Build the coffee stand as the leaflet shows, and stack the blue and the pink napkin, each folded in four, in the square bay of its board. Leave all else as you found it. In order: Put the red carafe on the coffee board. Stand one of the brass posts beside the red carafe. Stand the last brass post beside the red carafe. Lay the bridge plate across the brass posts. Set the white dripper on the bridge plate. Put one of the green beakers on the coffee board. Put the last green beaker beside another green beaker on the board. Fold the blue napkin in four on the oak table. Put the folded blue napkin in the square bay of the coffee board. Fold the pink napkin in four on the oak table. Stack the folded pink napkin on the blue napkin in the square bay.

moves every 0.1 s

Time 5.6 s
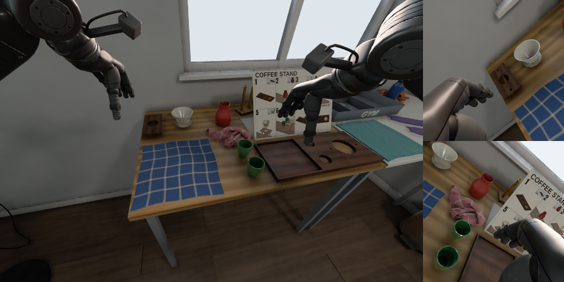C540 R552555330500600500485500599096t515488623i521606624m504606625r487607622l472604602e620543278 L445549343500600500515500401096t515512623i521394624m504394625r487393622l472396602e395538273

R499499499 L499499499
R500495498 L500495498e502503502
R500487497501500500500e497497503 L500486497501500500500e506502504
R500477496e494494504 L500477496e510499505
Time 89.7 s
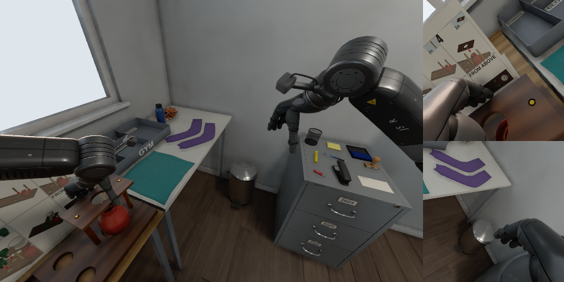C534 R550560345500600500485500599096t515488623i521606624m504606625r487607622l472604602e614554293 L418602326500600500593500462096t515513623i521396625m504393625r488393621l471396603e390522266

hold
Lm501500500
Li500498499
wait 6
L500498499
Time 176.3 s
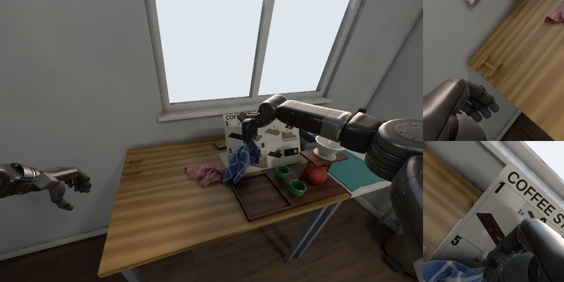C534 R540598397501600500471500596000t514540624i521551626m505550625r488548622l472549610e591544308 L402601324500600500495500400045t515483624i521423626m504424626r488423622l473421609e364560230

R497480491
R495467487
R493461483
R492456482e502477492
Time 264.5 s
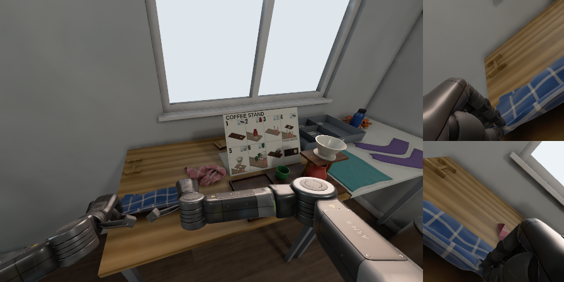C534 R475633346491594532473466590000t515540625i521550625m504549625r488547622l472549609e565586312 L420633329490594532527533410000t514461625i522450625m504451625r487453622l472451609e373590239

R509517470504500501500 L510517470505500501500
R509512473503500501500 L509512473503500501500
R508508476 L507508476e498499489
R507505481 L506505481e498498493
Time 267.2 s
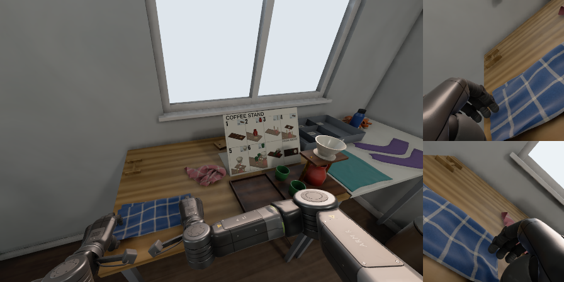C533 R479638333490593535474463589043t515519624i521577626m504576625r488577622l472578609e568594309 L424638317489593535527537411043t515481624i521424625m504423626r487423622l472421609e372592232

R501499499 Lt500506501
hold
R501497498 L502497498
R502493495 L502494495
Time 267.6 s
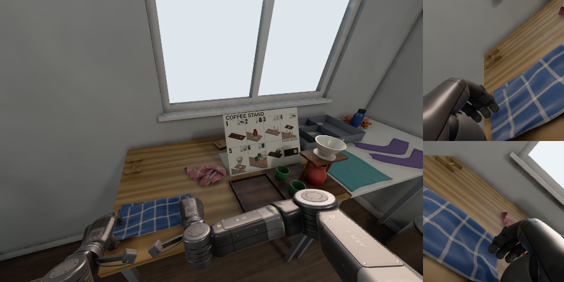C533 R479638333490593535474463589044t515517624i521577626m504576625r488577622l472578609e568594309 L424638317489593535527537411044t515483624i521424625m504423626r487423622l472421609e372592232

R501485493500496499500 L501485493499501500500
R497477493499490498500t500501500e505481507 L497475494497503500500t500498500
R492475496498484496500t500503500 L489466500494506500500t500496500
R489479500498481496500 L480462507490509499500
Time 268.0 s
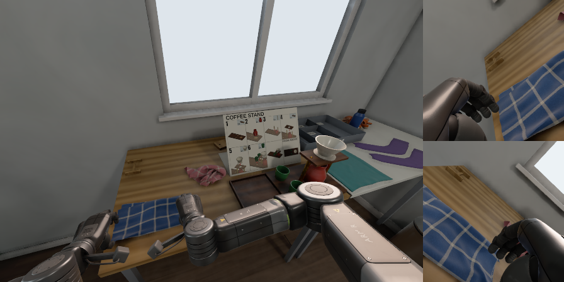C533 R477631330488594533462465586046t515515624i521577626m504576625r488577622l472579609e570588311 L422630315491594532523533408046t515485625i521424625m504423626r487423622l472421609e369585230

R488484503497481496500 L475460512487511499500
R489487504497481496500 L472458515486512498500
R489489504497481496500e505476506 L471458516486512498500
R489492503498480496500 L471459516486512498500
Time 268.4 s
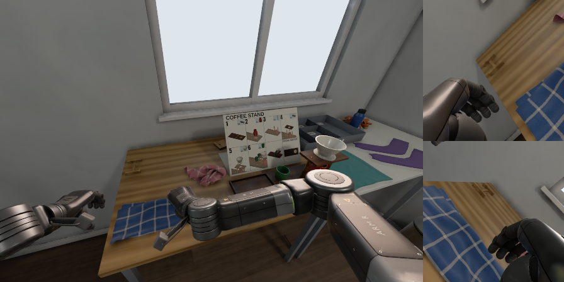C533 R472625331486596526438472573044t515517624i521577626m504576625r488577622l472579609e573579313 L411614320496599515508515401045t515483625i521424625m504423626r487423622l472421609e365571227

R488494503498480496500 L475463514487512498500
R487496504497481496500 L481469511490510498500
R486497504497481496500 L489480506493507499500
R486499504497481496500 L495489502
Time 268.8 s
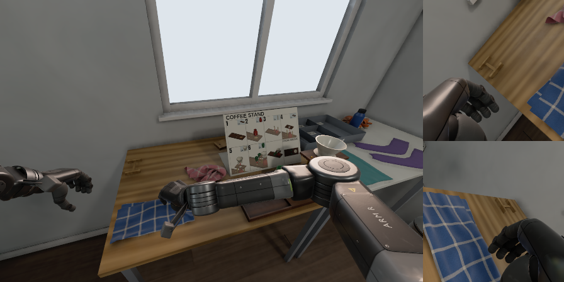C534 R467624332486597519421478557044t515517624i521577626m504576625r488577622l472579609e572570315 L403602324500600501496501400045t515483625i521424625m504423626r487423622l472421609e365568231

R486501503497481496500
R487502503498481496500
R487502503498480495500e479474504
R487502504498481495500e477476503
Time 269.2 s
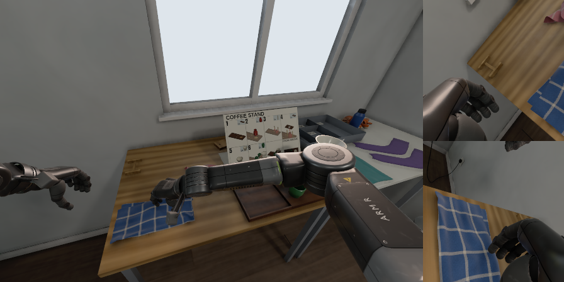C534 R461625334489599513407485535044t515517624i521577626m504576625r488577622l472579609e565562317 L402601324500600499494499400045t515483625i521424625m504423626r487423622l472421609e365568232

R487502504497481496500e476484502
R487503504497481496500
R487502504498481496500
R486502502498481496500
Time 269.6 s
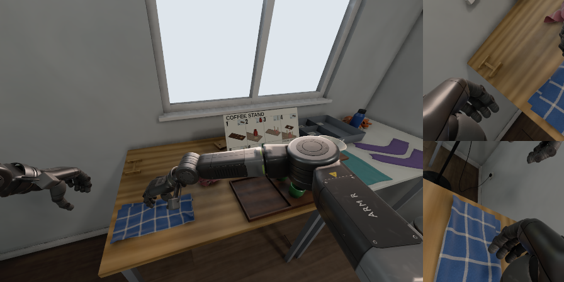C534 R455627336493600506400493506044t515517624i521577626m504576625r488577622l472579609e556560317 L402601324500600499494499400045t515483625i521424625m504423626r487423622l472421609e366569232

R487503502497480496500
R487503502497480496500
R488502502498482496500
R490501501499485497500
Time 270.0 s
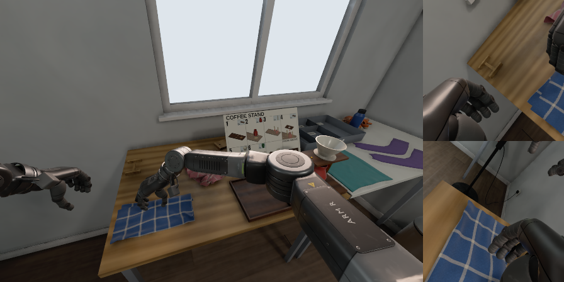C534 R450628337498600501402498480044t515517624i521577626m504576625r488577622l472579609e545569316 L402601324500600499494499400045t515483625i521424625m504423626r487423622l472421609e366569232

R494500501499491498500
hold
R501499500500499500500
hold
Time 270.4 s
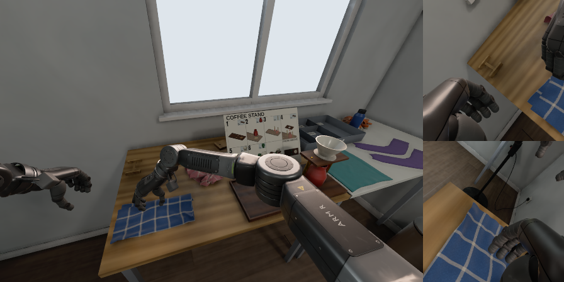C534 R448629337500600499404500472044t515517624i521577626m504576625r488577622l472579609e540570315 L402601324500600499494499400045t515483625i521424625m504423626r487423622l472421609e366569232

hold
R501500499t500497500i500502500m500503500r500503500l500503500
R501507499t500496500i500504500m500504500r500504500l500504500
R502515498i500503500
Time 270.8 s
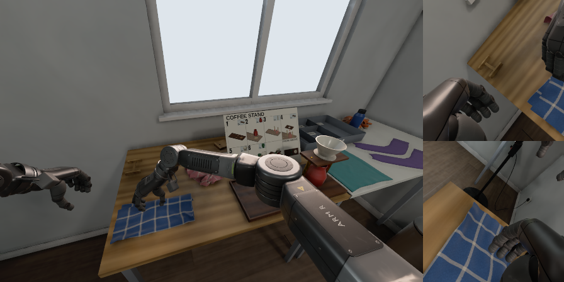C534 R448629337500600499404500471047t515516624i521578626m504578625r488578622l472580609e540571315 L402601324500600499494499400045t515483625i521424625m504423626r487423622l472421609e366569232

R502522498l500502500
R502524498
R501521498
R501515499
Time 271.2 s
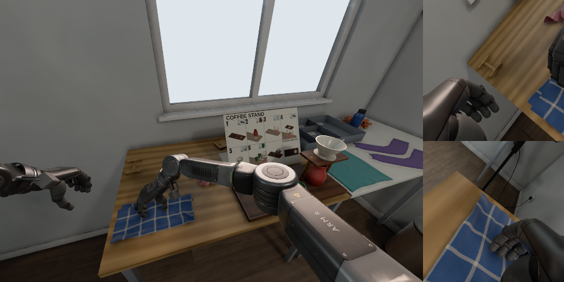C534 R448639337500600499404500472052t515513624i521580626m504580625r488581621l472583609e539577314 L402601324500600499494499400045t515483625i521424625m504423626r487423622l472421609e366569232

R501510500
R501506500
R502506499
hold
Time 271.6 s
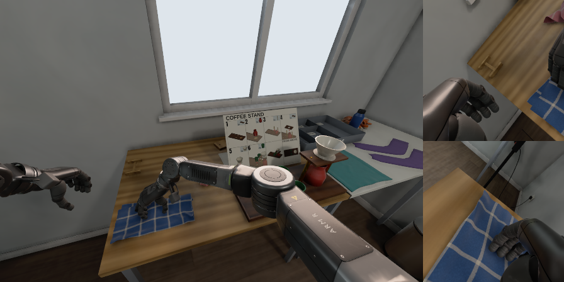C533 R448641337500600500404500472052t515513624i521580625m504580625r488581621l472583609e538578314 L402601324499600500494499400045t515483625i521424625m504423626r487423622l472421609e365569232

Ri500501500
hold
Rt499502500m500501501 L501499500
Rt500506500i500495500m500496500r500495500l500494500
R502505500
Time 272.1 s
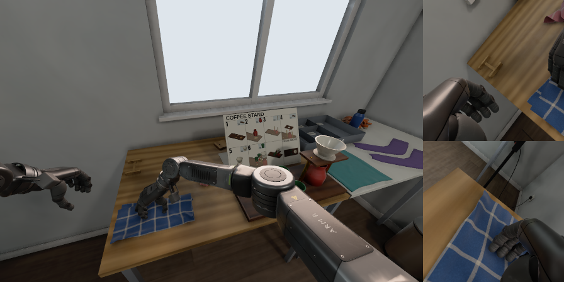C533 R448641337500600500404500472050t515513624i521578625m504578625r488578622l472580609e538578314 L402601324500600499494499400045t515483625i521424625m504423626r487423622l472421609e365569232

R503504500i500495500m500495500r500495500l500494500
Ri500495500m500496500r500495500l500494500
Rt500505500i500495500m500496500r500495500l500494500
R502504499i500495500m500496500r500495500l500495500
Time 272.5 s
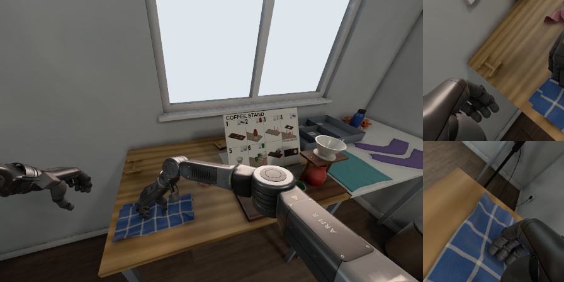C533 R448641337500600500404500471043t515515624i521573625m504573625r488572622l472572609e538578313 L402601324500600499494499400045t515483625i521424625m504423626r487423622l472421609e365569232

Rt500505500i500495500m500496500r500495500l500495500
Rt500506500i500495500m500496500r500495500l500495500
R502503499i500495500m500496500r500495500l500495500
Rt500506500i500494500m500496500r500495500l500495500
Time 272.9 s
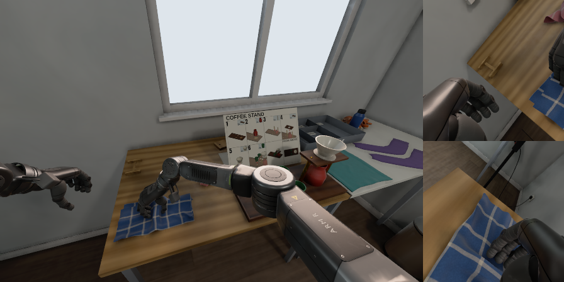C533 R448641337500600500404500472035t515518625i521568626m504568625r488566622l472566609e538578313 L402601324500600499494499400045t515483625i521424625m504423626r487423622l472421609e365569232

R502504499t500506500i500494500m500496501r500495500l500495500
Rt500507500i500494500m500496501r500495500l501495500
Rt500507500i500494500m500495500r500495500l501495500
Rt500507500i500494500m500494500r500495500l500495500
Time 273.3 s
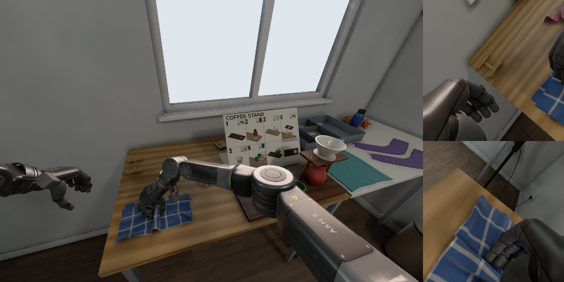C533 R448641337500600500404500472026t515522625i521562626m504563626r488560622l473560609e538578313 L402601324500600499494499400045t515483625i521424625m504423626r487423622l472421609e365569232

Rt500508500i500493500m500494500r500495500l500495500
Rt500508500i500493500m500495500r500495500l500495500
R502504499t500509499i500493499m500494499r500495500l500495500
Rt500509499i500492499m500494500r500495500l500495500
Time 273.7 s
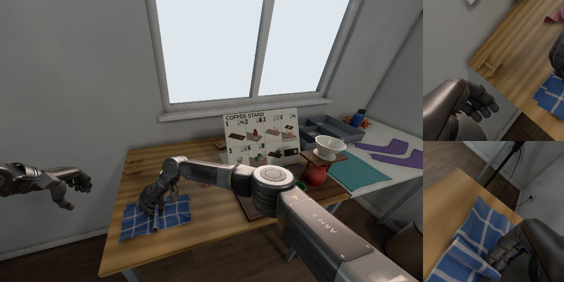C533 R448641337500600500404500472013t514527625i521554626m504556625r488554622l472554609e538578313 L402601324500600499494499400045t515483625i521424625m504423626r487423622l472421609e365569232

R502503499t501509499i500493499m500495500r500495500l500495500
Rm500495500r500495500
R502503499t501502500i500496499m500495500
Rt501503500i500499500m500499500
R502504499t502514496i499493497m500497498
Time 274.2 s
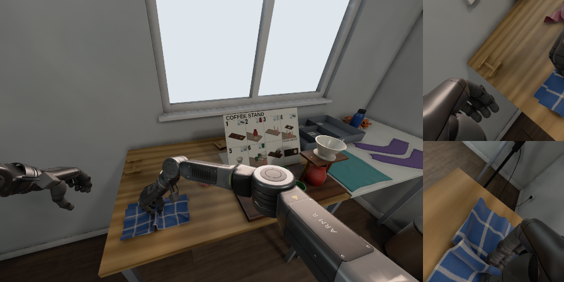C533 R448641337500600500404500471002t515532625i521549625m504550626r488548622l472549609e538578313 L402601324500600499494499400045t515483625i521424625m504423626r487423622l472421609e365569232

Rt503525491i499488495m501495497
Rt504531487i498484493m501492496
hold
hold
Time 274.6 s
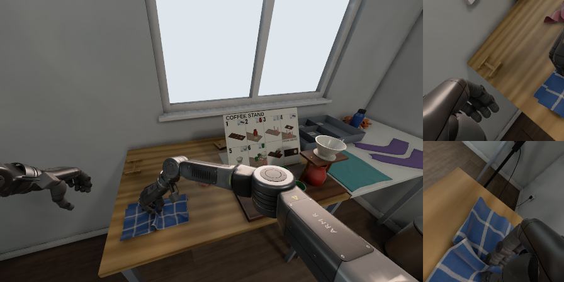C533 R448641337500600500404500472000t514536624i522548625m504549625r488547622l472549609e538578313 L402601324500600499494499400045t515483625i521424625m504423626r487423622l472421609e365569232

Rt504529487
hold
Rm500492496
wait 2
Rt504530487i497483492
hold
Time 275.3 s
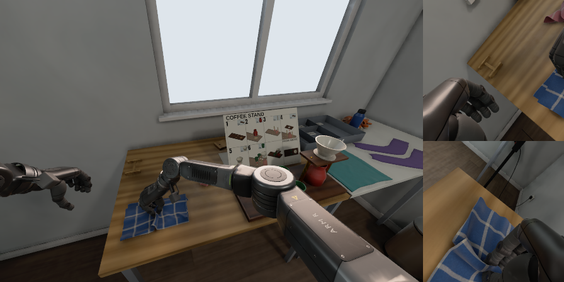C533 R448641337500600500404500471000t514536624i522548625m503548625r488547622l472549609e538578313 L402601324500600499494499400045t515483625i521424625m504423626r487423622l472421609e365569232

R502500497
R502498494500501500500
R503496489500504500500
R504494484500507500500
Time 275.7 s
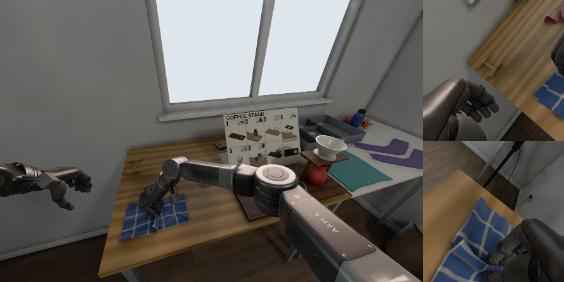C534 R449640335500600500404500474000t514536624i522548625m503548625r488547622l472549609e541577314 L402602324500600499494499400045t515483625i521424625m504423626r487423622l472421609e366569232

R505494481500509500500
R505495480500510500500i497483492
R505497480500511500500
R505497480500511500500
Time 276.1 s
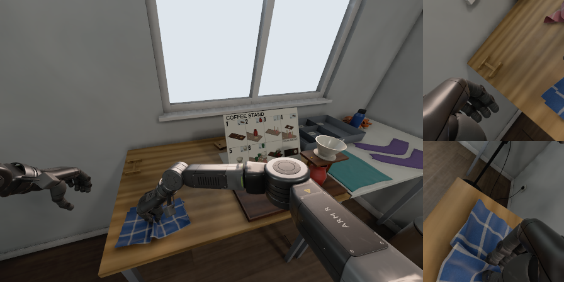C534 R450639328500600500401500487000t514537624i522549625m503548625r488547622l472549609e547573316 L402601324500600499494499400045t515483625i521424625m504423626r487423622l472421609e366569232

R504498482500509500500e506484503
R504498487500507500500e502486503
R502498492
hold
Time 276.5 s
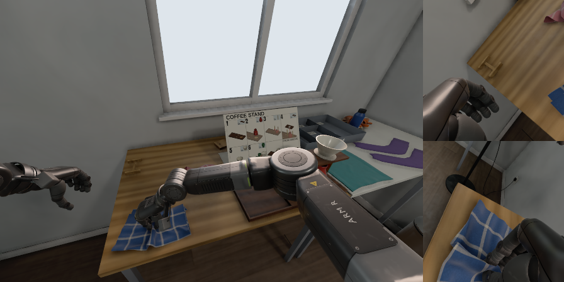C534 R451638322501600500400501497000t514537624i521549625m503548625r488547622l472549609e549567317 L402601324500600499494499400045t515483625i521424625m504423626r487423622l472421609e366568232

R501498499
hold
hold
hold
R500492500500501500500
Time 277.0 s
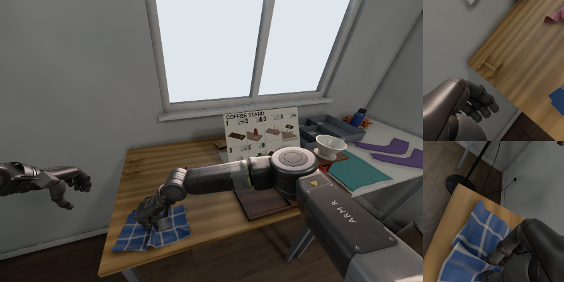C534 R451638322501600500400501497000t514537624i521549625m503548625r488547622l472549609e550567317 L402601324500600499494499400045t515483625i521424625m504423626r487423622l472421609e366568232

R500483501500503500500
R500472503500504501500
R500467503500506500500
R500463504500509500500e501472500
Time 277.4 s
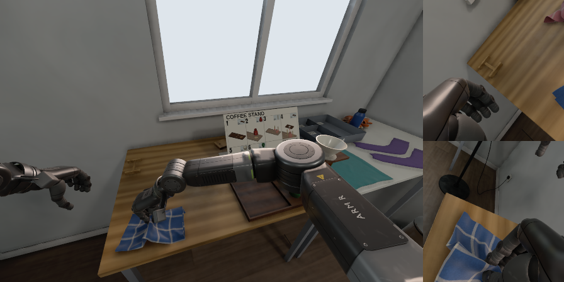C534 R451627323500600500400500504000t514537624i521549625m503548625r488547622l472549609e551562317 L402601324500600499494499400045t515483625i521424625m504423626r487423622l472421609e366568232

R500462505500512500500e501468499
R502461507500515500500
R503462508500516500500
R504461510500517500500
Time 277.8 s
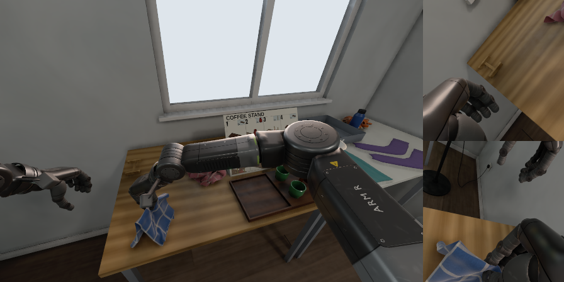C533 R451612327500600500403500524000t514537624i521549625m503548625r488547622l472549609e552550317 L402602324500600499494499400045t515483625i521424625m504423626r487423622l472421609e366569232

R505463511500518500500
R505470510500519500500e499473495
R505475508501519500500e497474494 Le499499498
R505482507501519500500e495480494
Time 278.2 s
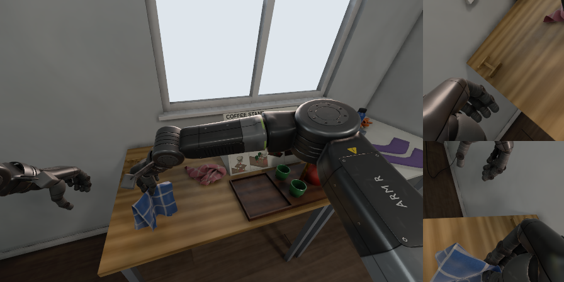C534 R453601330500600500413500549000t514537624i521549625m503548625r488547622l472549609e552538315 L403601324500600499494499400045t515483625i521424625m504423626r487423622l472421609e366569232

R505484507500520500500e495483495
R506490509500520500500e495488496
R507491511500520500500e494489496
R508495512500519500500e493490496
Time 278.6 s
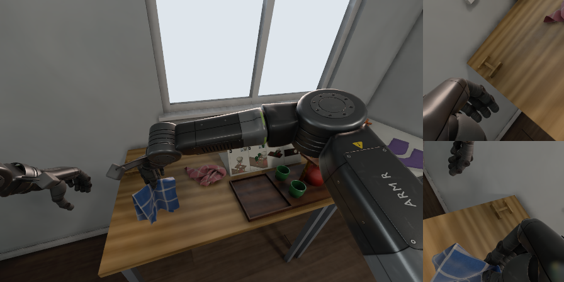C534 R455597335500600500429500571000t514537624i521549625m503548625r488547622l472549609e551533313 L402601324500600499494499400045t515483625i521424625m504423626r487423622l472421609e366568232

R508496512500520500500
R507497511500520500500
R507498510500520499500
R507498510501519499500
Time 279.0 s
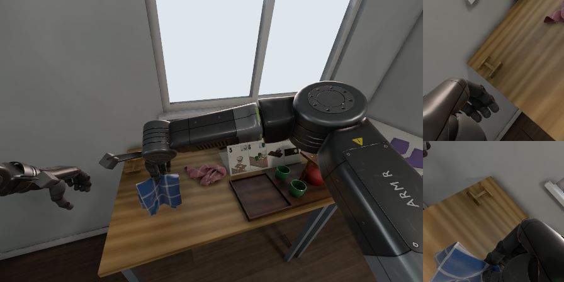C534 R458596339500600499452501588000t514537624i521549625m503548625r488547622l472549609e548530312 L402601324500600499494499400045t515483625i521424625m504423626r487423622l472421609e366568232

R506499509501518500500
R506499508500516500500
R505499506500512500500
R503499503500507500500
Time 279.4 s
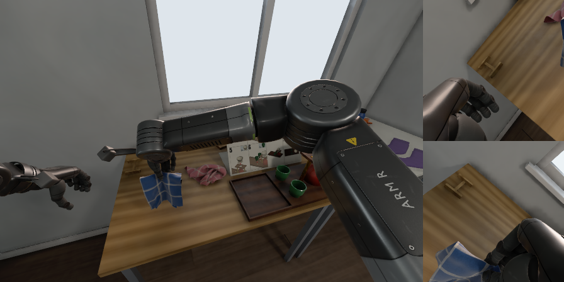C534 R459596342500600500469500595000t514537624i521549625m503548625r488547622l472549609e545529311 L402601324500600499494499400045t515483625i521424625m504423626r487423622l472421609e366568232

R502499500
hold
hold
hold
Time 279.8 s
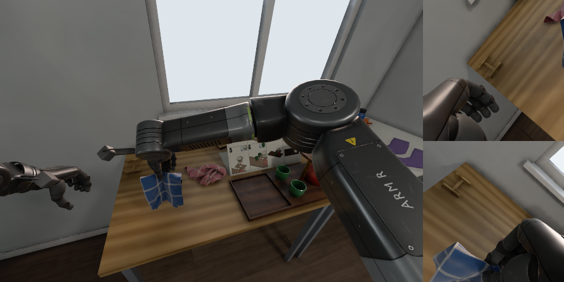C534 R459596343500600500471500596000t514537624i521549625m503548625r488547622l472549609e544529311 L403601324500600499494499400045t515483625i521424625m504423626r487423622l472421609e366568232

hold
hold
hold
hold
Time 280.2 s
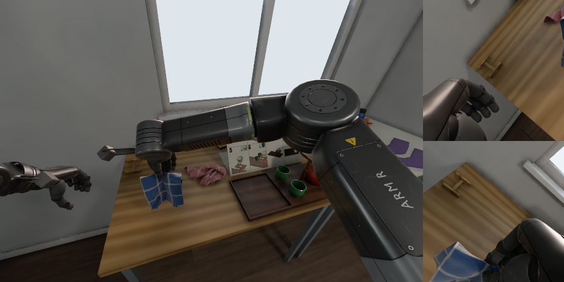C534 R459596343500600500471500596000t514537624i521549625m503548625r488547622l472549609e544529311 L403601324500600499494499400045t515483625i521424625m504423626r487423622l472421609e366568232

hold
hold
hold
hold
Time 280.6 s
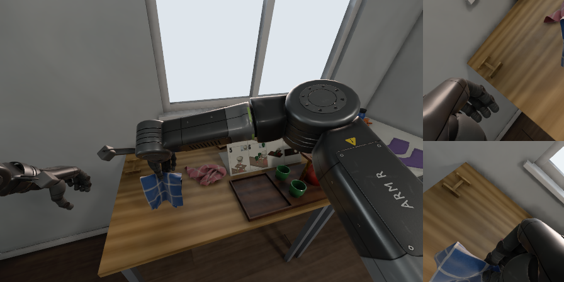C534 R459596343500600500471500596000t514537624i521549625m503548625r488547622l472549609e544529311 L403601324500600499494499400045t515483625i521424625m504423626r487423622l472421609e366568232

hold
hold
hold
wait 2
R512498504e507497500
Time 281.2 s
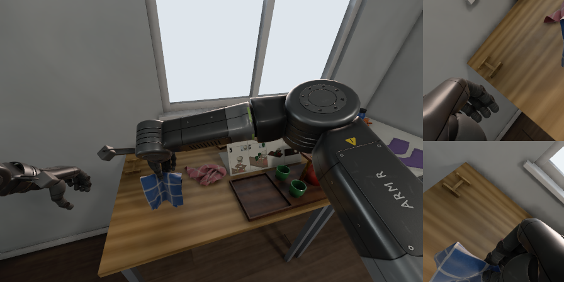C534 R459596343500600500471500596000t514537624i521549625m503548625r488547622l472549609e544529311 L403601324500600499494499400045t515483625i521424625m504423626r487423622l472421609e366568232

R524497509e519496501
R537495516e532495501
R545495519
R550495522
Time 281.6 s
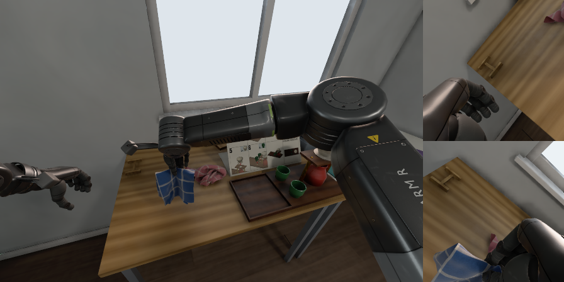C534 R472595349500600500471500596000t514537624i521549625m503548625r488547622l472549609e556528311 L403601324500600499494499400045t515483625i521424625m504423626r487423622l472421609e366568232

R550495521
R549495521e541501495
R549495522e538500493
R548495523
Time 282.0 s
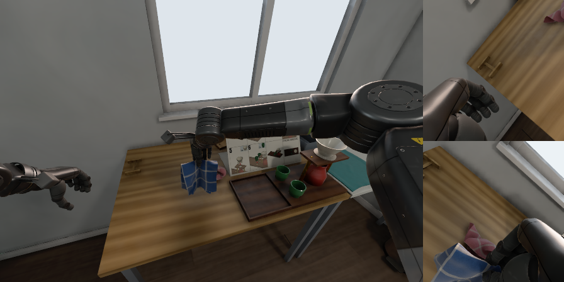C534 R491594358500600500471500596000t514537624i521549625m503548625r488547622l472549609e573529310 L402601324500600499494499400045t515483625i521424625m504423626r487423622l472421609e365568232

R548496524
R547499527
R545500529
R544501532e520509495
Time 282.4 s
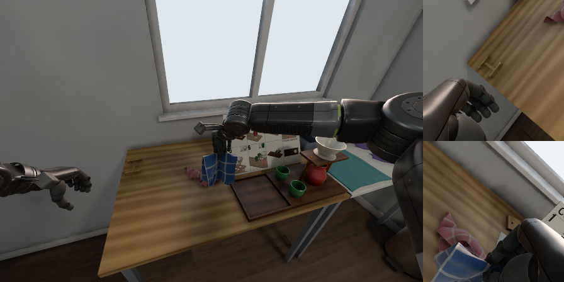C534 R509594369500600500471500596000t514537624i521549625m503548625r488547622l472549609e586533307 L402601324500600499494499400045t515483625i521424625m504423626r487423622l472421609e365568232

R543502533e516509496
R541503534e510510499
R540505534
R538504534
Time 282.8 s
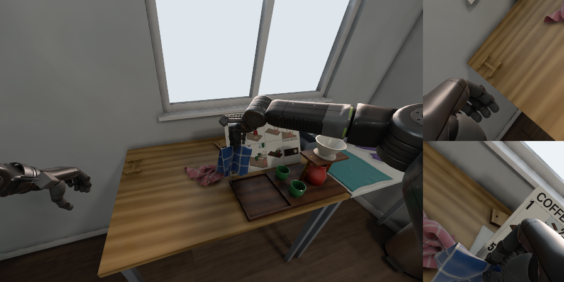C534 R526595383500600499471501596000t514537624i521549625m503548625r488547622l472549609e591537306 L402601324500600499494499400045t515483625i521424625m504423626r487423622l472421609e365568231

R534504530
R528503525
R521502519
R515501513
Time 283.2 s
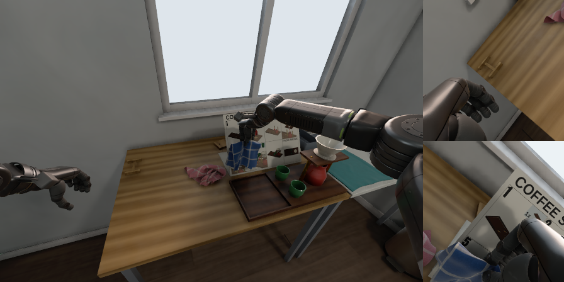C534 R537597393500600499471501596000t514537624i521549625m503548625r488547622l472549609e591542307 L402601324499600499494499400045t515483625i521424625m504423626r487423622l472421609e365568231

R511500510
R507500505
hold
hold
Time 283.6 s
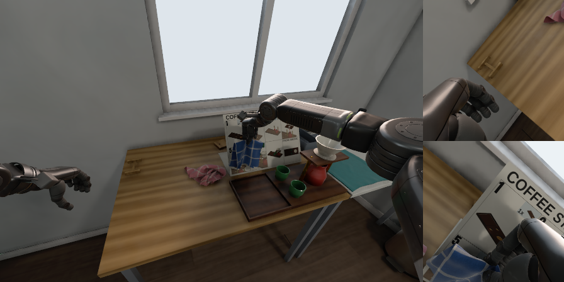C534 R540597396500600499471501596000t514537624i521549625m503548625r488547622l472549609e591543308 L402601324500600499494499400045t515483625i521424625m504423626r487423622l472421609e365568231

hold
hold
hold
hold
